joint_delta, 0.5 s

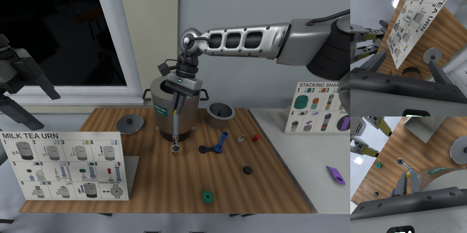R joints 105 16 -105 78 -54 80 -84, 439 -2 302, -27 22 -94, 64 77 0, 11. L joints 141 74 -120 117 -69 101 -28, 344 331 390, 0 0 -100, 94 35 0, 110. Torso joints 469. Base. Head 0 45. Camera 121 1 584, 71 1 -71, 1 -100 0

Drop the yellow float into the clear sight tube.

R500500500500500499500513 E499499
